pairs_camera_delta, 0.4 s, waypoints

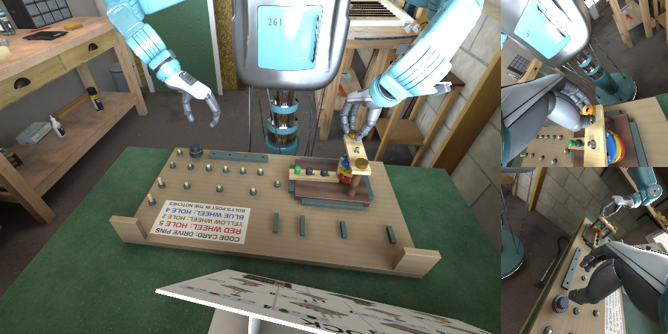R -137 -135 708, 3 75 66, 95 19 -25, 52, tips 15 13 124, 24 80 125, 7 80 125. L 258 -87 622, 1 75 66, 34 62 -71, 17, tips 14 -31 124, 23 -64 125, 6 -62 124. Base. Camera 1306, -3 -75 -66

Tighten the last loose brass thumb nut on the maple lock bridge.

R: position x=+0 y=+0 z=+0 grip=+1 thumb thumb_x=+0 thumb_y=-1 thumb_z=+0 index index_x=+0 index_y=+0 index_z=+0 middle middle_x=+0 middle_y=+0 middle_z=+0 | L: position x=+1 y=-2 z=+2 rotation rx=+1.0 ry=+37.0 rz=+32.0 grip=-15 thumb thumb_x=+4 thumb_y=-18 thumb_z=-6 index index_x=-1 index_y=+12 index_z=-3 middle middle_x=+0 middle_y=+8 middle_z=-3 | base forward=+1 left=+0 turn_left=+0.0
